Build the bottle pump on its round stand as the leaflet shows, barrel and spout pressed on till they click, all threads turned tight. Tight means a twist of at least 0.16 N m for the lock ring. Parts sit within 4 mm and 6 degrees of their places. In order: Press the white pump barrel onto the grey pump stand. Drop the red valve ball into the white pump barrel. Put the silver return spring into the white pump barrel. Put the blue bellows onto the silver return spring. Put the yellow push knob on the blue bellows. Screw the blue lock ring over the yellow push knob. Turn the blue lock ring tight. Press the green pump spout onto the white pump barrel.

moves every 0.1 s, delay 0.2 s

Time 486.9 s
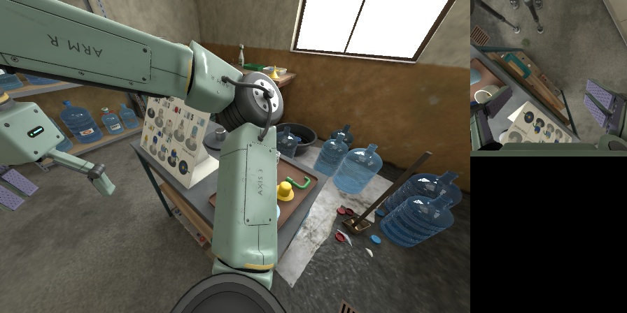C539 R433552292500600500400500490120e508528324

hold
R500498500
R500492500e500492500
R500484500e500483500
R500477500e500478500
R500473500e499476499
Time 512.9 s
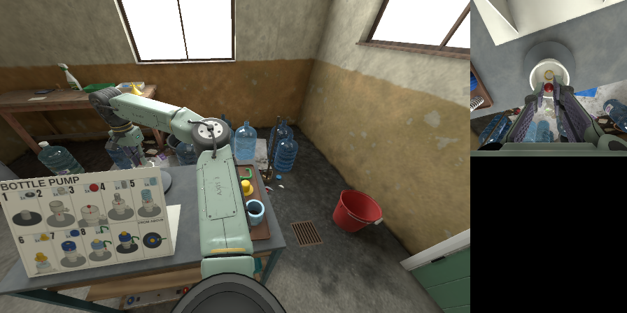C539 R405605372501600500401501515016e487556336

hold
hold
R500505499
R500512498
R501520499
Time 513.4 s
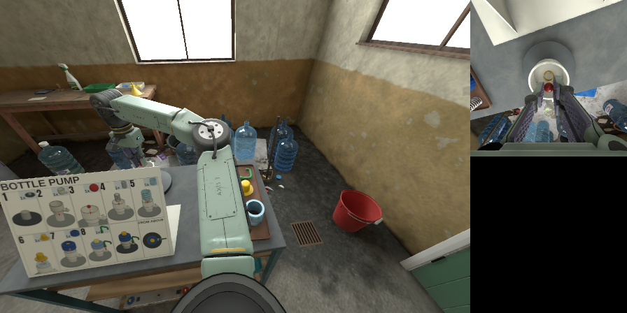C539 R405605372500600500401500515016e487556336

R500522500
R500521500
R500515499
R500511500
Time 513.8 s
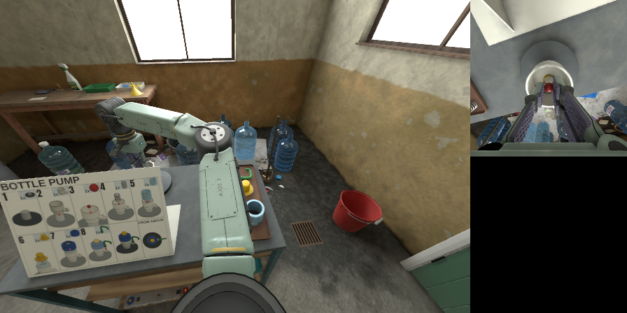C539 R405613372500600500401500515016e488560337

R500507500
hold
hold
R500501500500500500506
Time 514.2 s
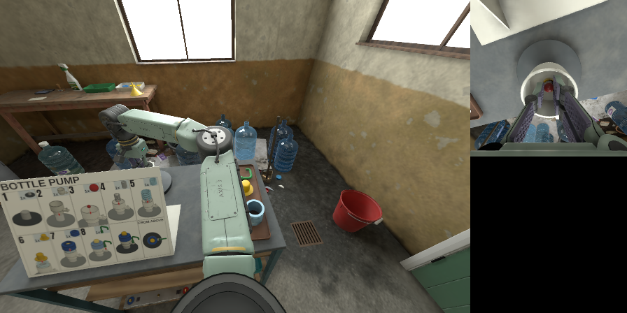C539 R405618371500600500401500515016e489562338

hold
R500500500
hold
hold
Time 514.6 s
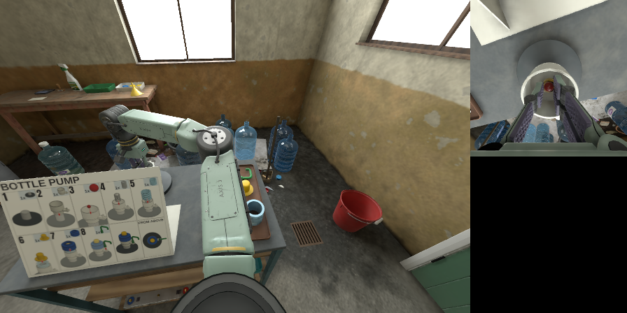C539 R405618371500600500401500515020e489562338

R499498500
R500495500
R500490500
R500485500
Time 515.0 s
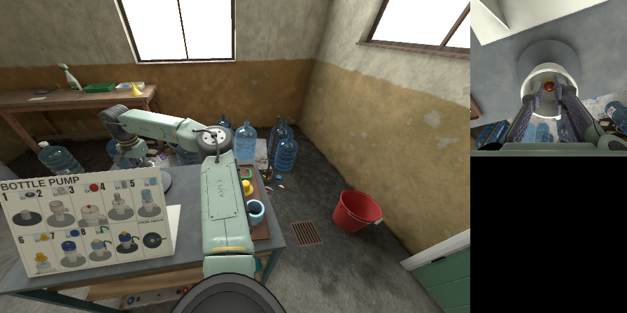C539 R405618371500600500401500515022e489562338

R500480500
R500478500
R500484500
hold
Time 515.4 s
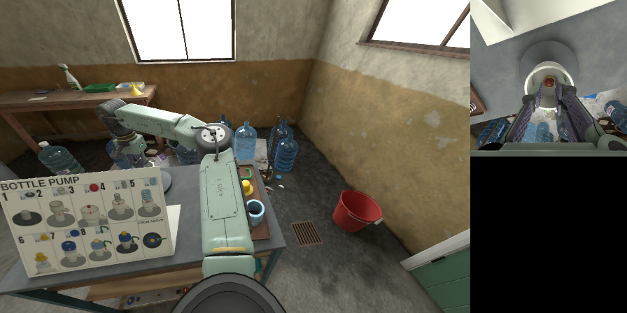C539 R405612371500600500401500515022e488559337

hold
hold
R515492504500500500532
R530485508
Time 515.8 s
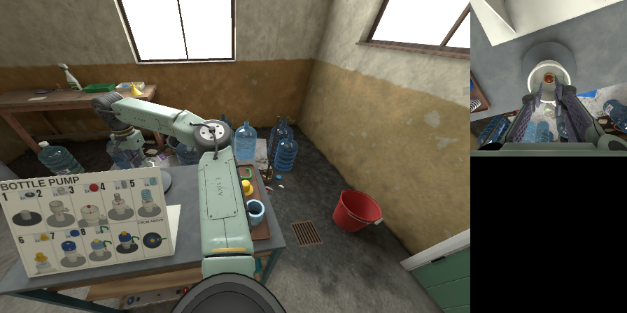C539 R405608371500600500401500515022e488557336

R543489512
R547501513
R551509514
R552510514
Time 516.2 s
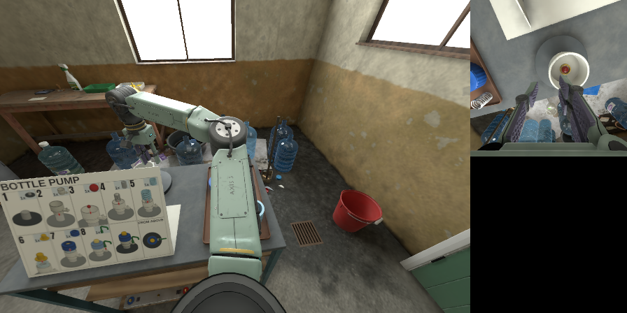C539 R418604375500600500401500515042e497555337

R550509514
R549509514
R549509514
R550509514
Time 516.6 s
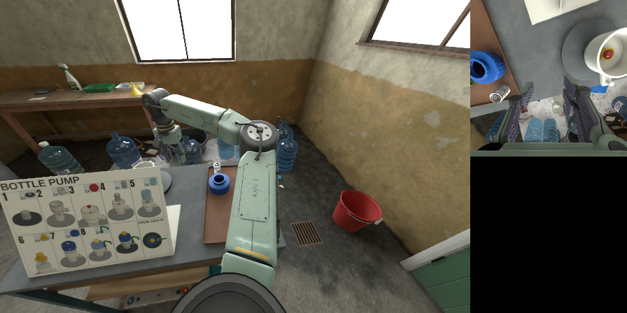C539 R441608381500600500401500515054e516557336

R550509514
R549510513
R547511513
R544512512
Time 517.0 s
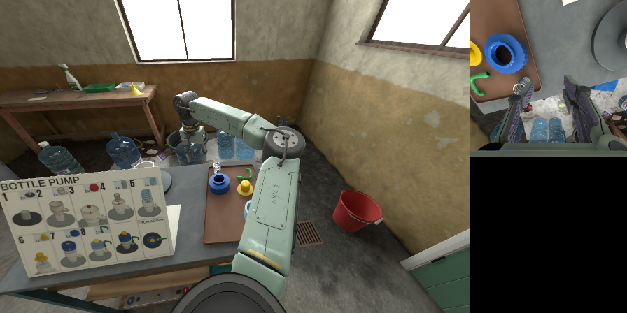C539 R462612387500600500401500515054e531560332

R532512509
R519511506
R507508502
R502506500
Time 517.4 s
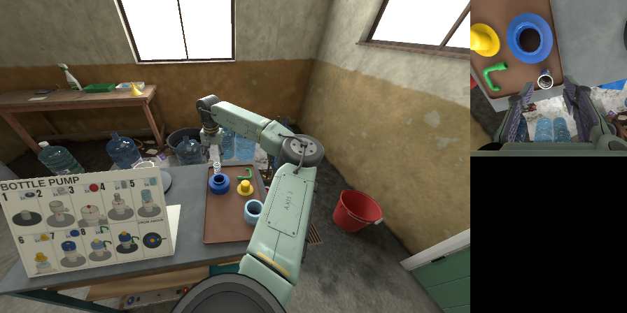C539 R477616391500600500401500515054e542563328

hold
R500501500
hold
hold
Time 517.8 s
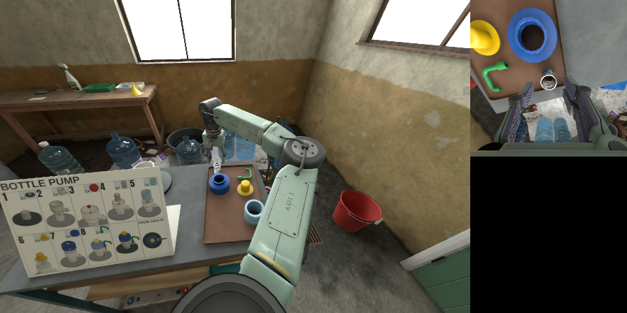C539 R480619392500600500401500515054e543564328

R500509501
R500516501
R500517501
R500512500
R500509500
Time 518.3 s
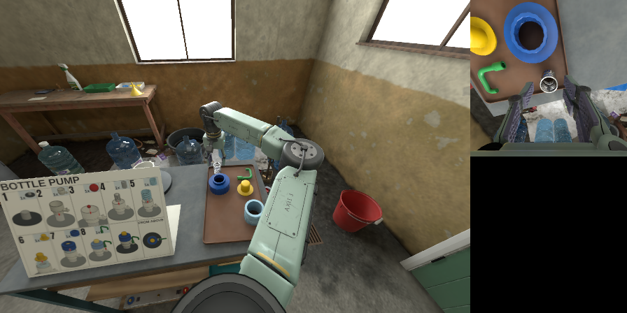C539 R480623392500600500401500515054e543566328

R500506500
R500503500
hold
hold
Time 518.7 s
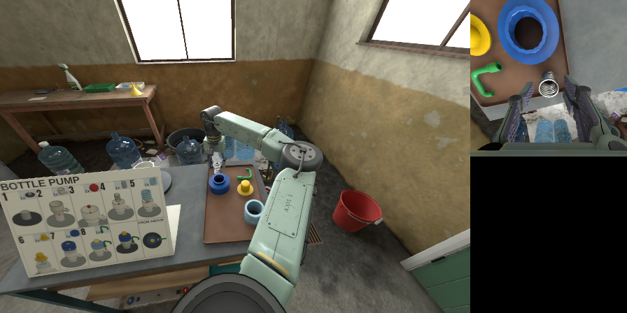C539 R480627392500600500401500515054e543568328

R500500500500500500479
hold
hold
hold
hold
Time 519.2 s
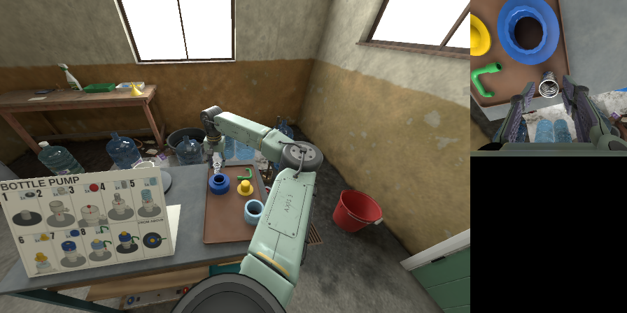C539 R480627392500600500401500515046e543568328

hold
R500494500
R500483500
R497468500
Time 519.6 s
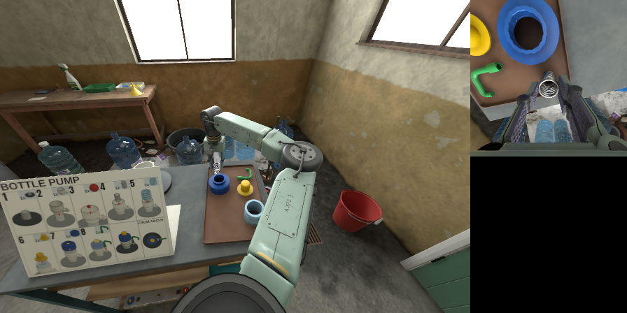C539 R480627392500600500401500515035e543568328

R492456498
R481454495
R466463490
R454475487
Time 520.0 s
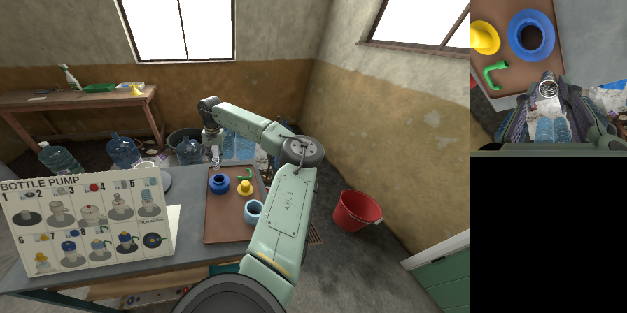C539 R478615392500600500401500515035e541562328

R449482486
R448487486
R447489486
R445490485
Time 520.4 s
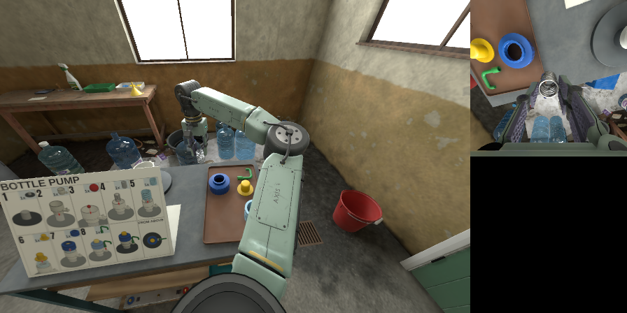C539 R460602387500600500401500515035e530555332

R446490485
R447489485
R446489485
R447491485
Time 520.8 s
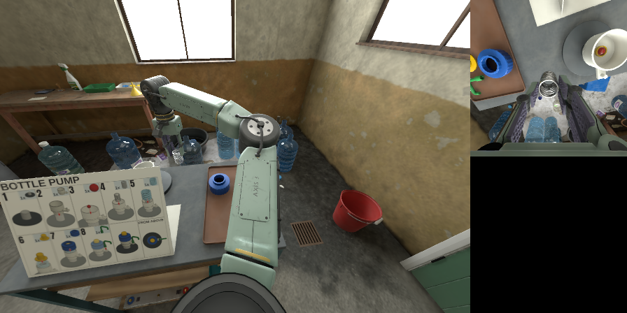C539 R437598381501600500401501515035e513552335

R446492485
R455496488
R469501491
R483504495
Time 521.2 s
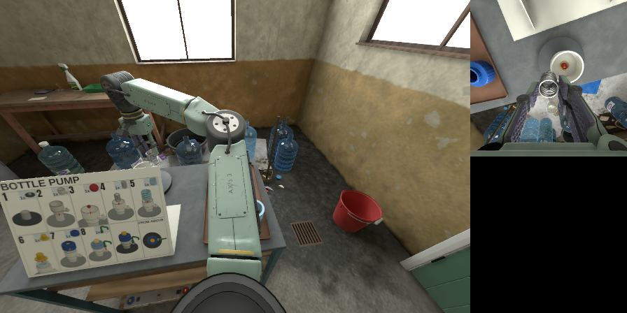C539 R417594375501600499401501515035e493550335

R493506499
R499505500
hold
R500500500
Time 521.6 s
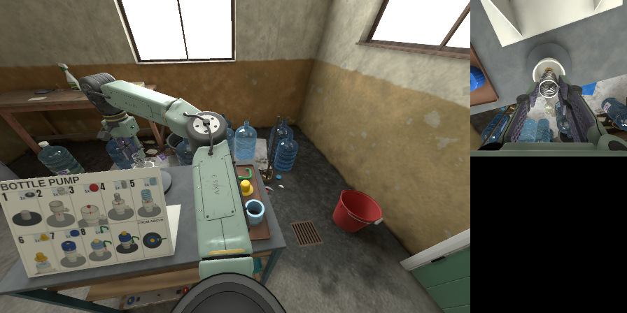C539 R405595372500600500401501515035e485551334

hold
hold
hold
R500506500
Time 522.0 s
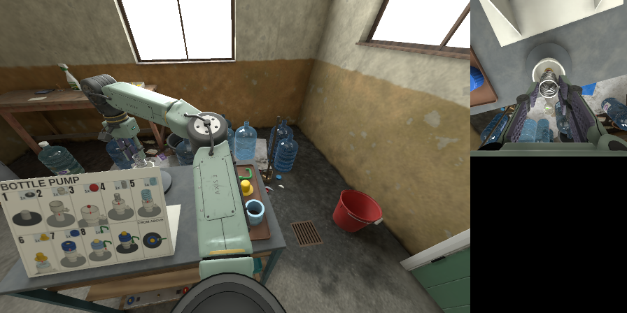C539 R405595372500600500401500515035e485551334

R500513500
R500521500
R500525500
R500523500
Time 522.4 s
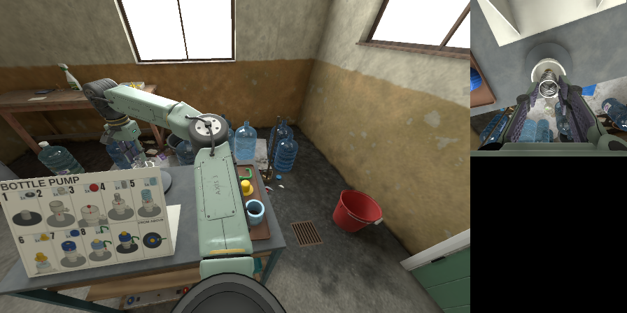C539 R405599372500600500401500515035e486553335

R500516500
R500511500
R500507500
R500504500
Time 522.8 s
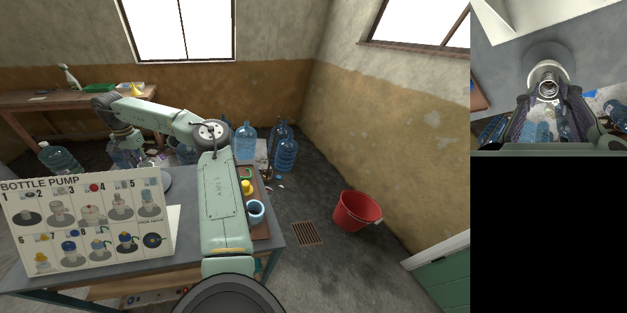C539 R405608372500600500401500515035e487557336

hold
hold
R500500500500500500540
R500499500500500500540
R500499500500500500540
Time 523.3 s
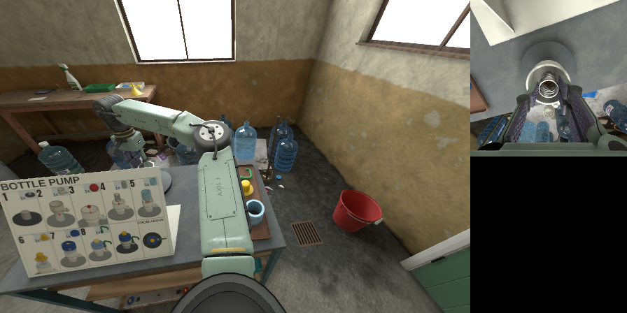C539 R405609372500600500401500515035e487558337

R500498500500500500540
R500496500500500500538
R501494500
R508490501
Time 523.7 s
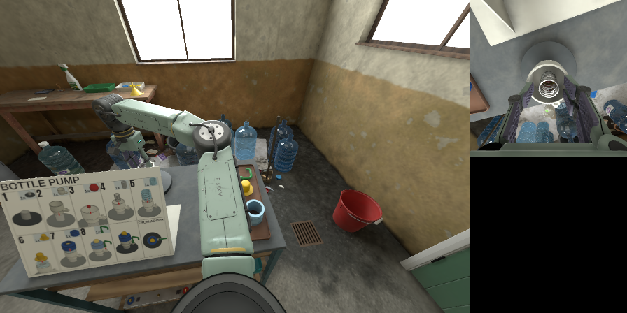C539 R405609372500600500401500515058e487558337

R518489502
R533493504
R547498506
R555502508
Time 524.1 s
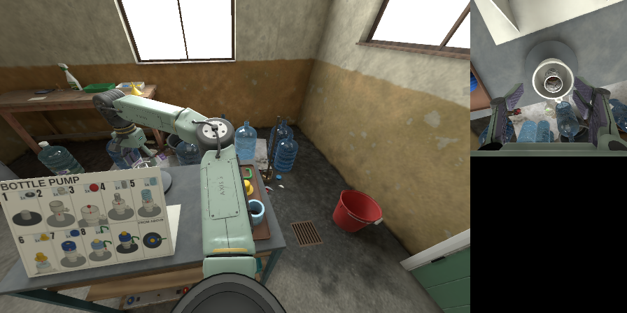C539 R408605372500600500401500515088e491556336

R556504507
R555505504
R555505501
R556506496
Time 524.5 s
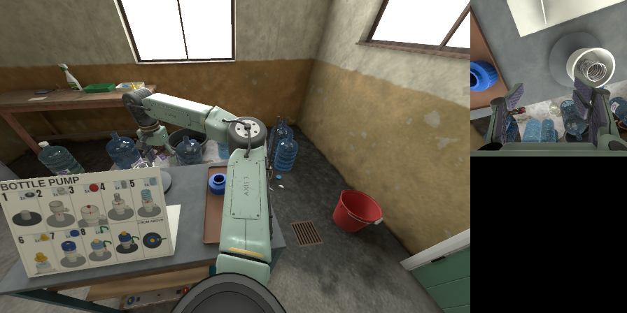C539 R430605375500600500401500515088e511555336

R555506490
R552505483
R550505478
R548505474
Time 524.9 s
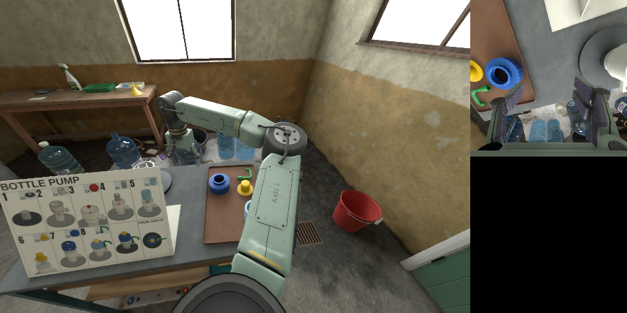C539 R454608373500600500401500515088e534556331

R548505470
R546505469
R545505469
R546505469
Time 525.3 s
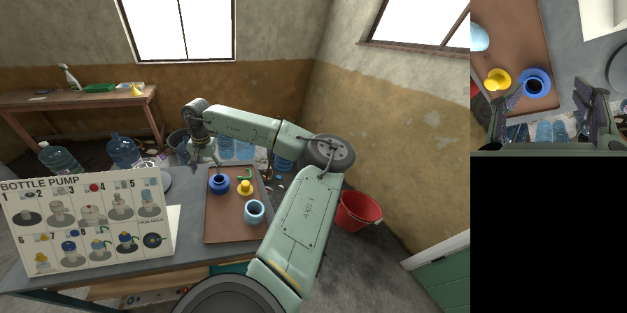C539 R476610362500600501401500515088e555558319

R546505469
R546505469
R546506469
R545507470
